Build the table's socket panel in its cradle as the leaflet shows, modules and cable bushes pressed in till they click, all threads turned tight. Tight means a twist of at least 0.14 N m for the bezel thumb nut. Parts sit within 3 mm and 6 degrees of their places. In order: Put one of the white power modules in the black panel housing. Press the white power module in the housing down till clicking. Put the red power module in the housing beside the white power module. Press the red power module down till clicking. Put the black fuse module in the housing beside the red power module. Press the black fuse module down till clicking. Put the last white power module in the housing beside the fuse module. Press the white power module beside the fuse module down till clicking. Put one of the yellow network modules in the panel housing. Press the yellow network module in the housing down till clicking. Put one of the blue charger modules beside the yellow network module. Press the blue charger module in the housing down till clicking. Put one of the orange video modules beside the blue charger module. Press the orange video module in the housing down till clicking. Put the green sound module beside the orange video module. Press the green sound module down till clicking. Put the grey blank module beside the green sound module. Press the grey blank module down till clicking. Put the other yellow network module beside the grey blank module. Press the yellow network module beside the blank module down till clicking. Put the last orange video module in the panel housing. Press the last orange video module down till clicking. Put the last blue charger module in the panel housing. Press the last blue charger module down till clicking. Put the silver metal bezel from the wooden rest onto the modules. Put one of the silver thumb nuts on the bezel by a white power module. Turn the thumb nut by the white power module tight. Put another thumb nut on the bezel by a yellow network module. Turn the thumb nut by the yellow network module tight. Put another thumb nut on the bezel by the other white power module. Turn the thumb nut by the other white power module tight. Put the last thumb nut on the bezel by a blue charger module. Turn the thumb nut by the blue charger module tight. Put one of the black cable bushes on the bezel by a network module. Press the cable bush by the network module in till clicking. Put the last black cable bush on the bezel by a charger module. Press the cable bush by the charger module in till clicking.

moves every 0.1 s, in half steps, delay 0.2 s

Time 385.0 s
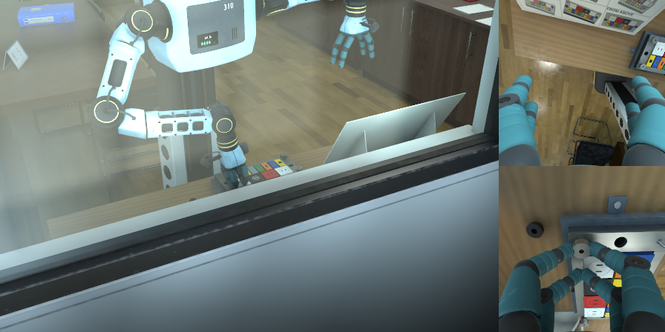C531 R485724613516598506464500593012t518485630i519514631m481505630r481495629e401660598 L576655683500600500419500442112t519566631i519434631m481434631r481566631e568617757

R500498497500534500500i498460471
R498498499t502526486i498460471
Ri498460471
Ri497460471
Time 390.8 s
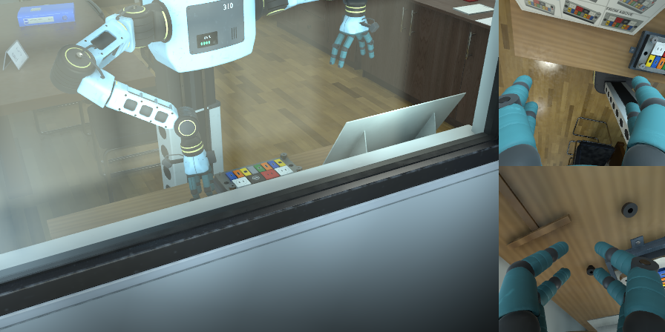C531 R454717583515599501496500600029t519477631i519523631m481523631r481477631e383621588 L575655683500600500419500442112t519566631i519434631m481434631r481566631e568617757

R378518389498492503500
R378518389498492506500
R381516389498492506500
R381516389498492506500
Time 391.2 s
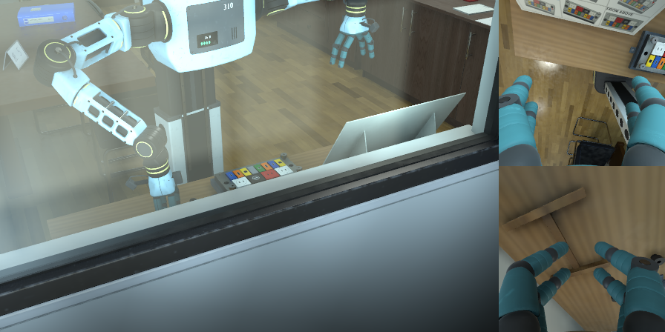C531 R436720565514599501492500600029t519477631i519523631m481523631r481477631e374620595 L575655683500600500419500442112t519566631i519434631m481434631r481566631e568617757

R382516387499492504500
R381518389499492504500
R387518394498492503500
R397520404496492505500
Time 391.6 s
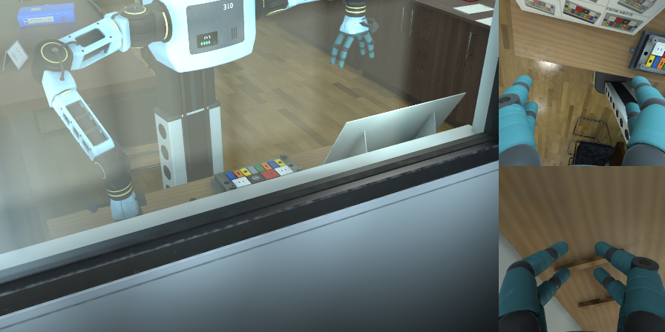C531 R411724543511599503487499599029t519477631i519523631m481523631r481477631e375622593 L575655683500600500419500442112t519566631i519434631m481434631r481566631e568617757

R422524425
R446526449498496503500
R472520474
hold
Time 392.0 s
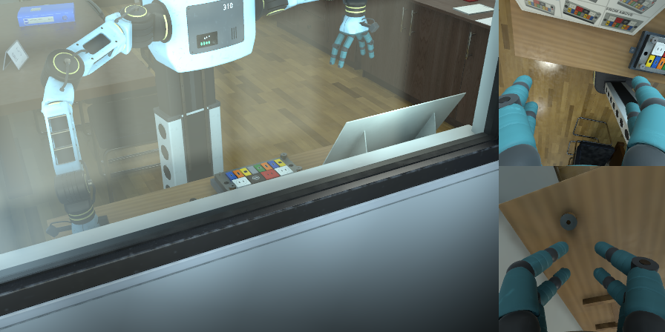C531 R396728528510600502484499599029t519477631i519523631m481523631r481477631e384628589 L575655683500600500419500442112t519566631i519434631m481434631r481566631e568617757

hold
hold
hold
hold
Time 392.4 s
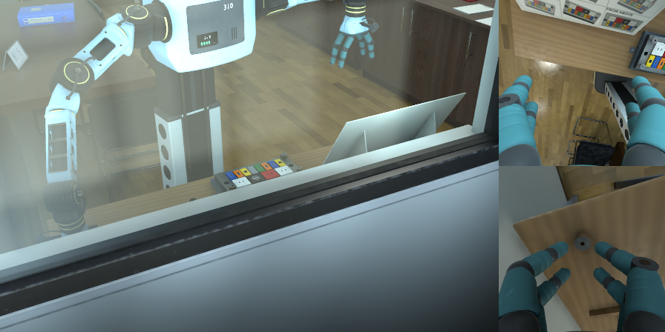C531 R394729527509600502483500599029t519477631i519523631m481523631r481477631e386630588 L575655683500600500419500442112t519566631i519434631m481434631r481566631e568617757

hold
R503500502
hold
hold
R500498503
